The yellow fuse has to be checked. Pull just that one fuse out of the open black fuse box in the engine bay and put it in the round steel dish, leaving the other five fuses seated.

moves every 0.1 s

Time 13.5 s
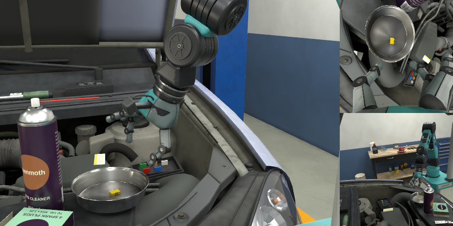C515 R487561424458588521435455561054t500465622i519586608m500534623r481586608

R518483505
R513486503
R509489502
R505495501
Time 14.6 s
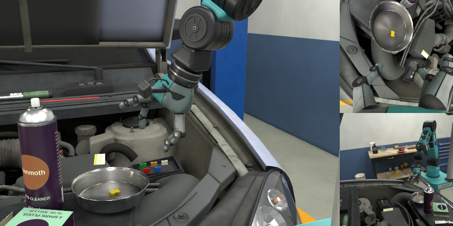C515 R493555425458588521435455561054t500465622i519586608m500534623r481586608

done
